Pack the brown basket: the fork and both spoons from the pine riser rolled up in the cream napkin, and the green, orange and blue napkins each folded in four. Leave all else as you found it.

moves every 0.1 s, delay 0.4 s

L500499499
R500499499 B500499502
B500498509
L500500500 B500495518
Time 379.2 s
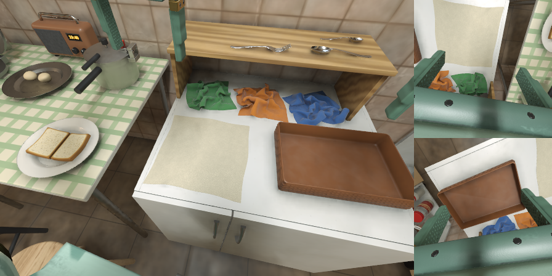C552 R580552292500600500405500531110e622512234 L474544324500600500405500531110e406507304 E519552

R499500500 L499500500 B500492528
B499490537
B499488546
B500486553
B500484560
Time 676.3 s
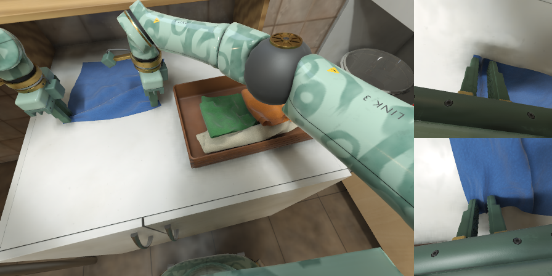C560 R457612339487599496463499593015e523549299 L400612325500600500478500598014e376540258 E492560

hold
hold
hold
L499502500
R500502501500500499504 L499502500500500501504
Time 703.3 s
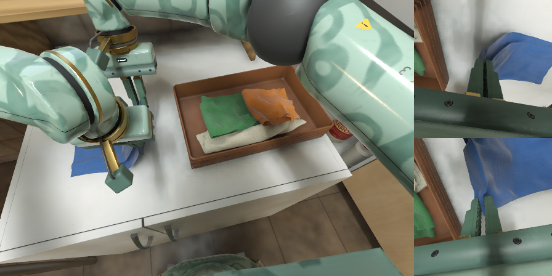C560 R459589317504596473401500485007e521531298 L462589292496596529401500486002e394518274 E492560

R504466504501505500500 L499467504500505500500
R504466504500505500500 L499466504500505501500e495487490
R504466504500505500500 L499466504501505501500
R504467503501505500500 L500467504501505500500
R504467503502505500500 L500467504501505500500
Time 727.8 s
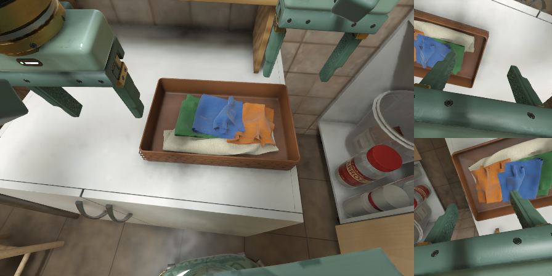C560 R533556306499600499400500510079e604510290 L464557287501599512400501502080e392498261 E492560

L498499500
R500500499
hold
hold
hold
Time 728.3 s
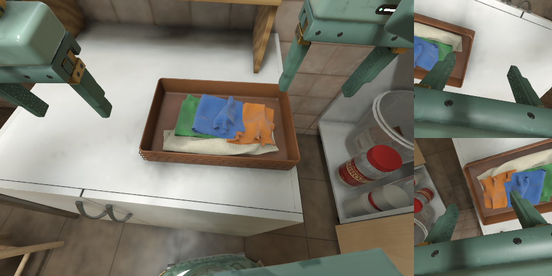C560 R537553295499600500400499510079e609510286 L453555286501600509400501502080e385500254 E492560

hold
hold
hold
hold
hold
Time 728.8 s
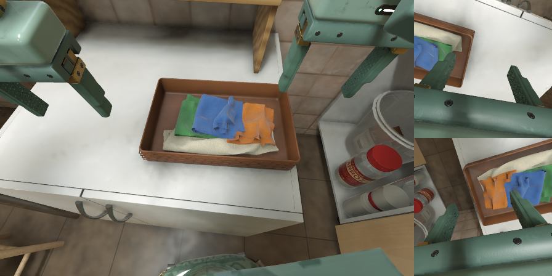C560 R537553295500600500400500510079e609510286 L453555286500600509400500501080e385500254 E492560

hold
hold
hold
hold
hold
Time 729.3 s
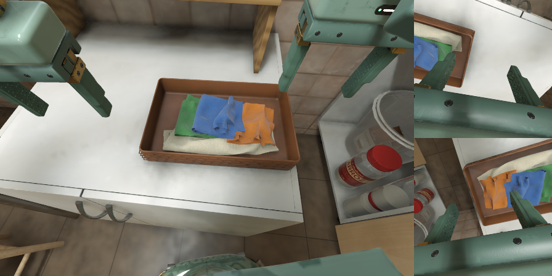C560 R537553295500600500400500510079e608510286 L453555286500600509400500501080e385500254 E492560

done
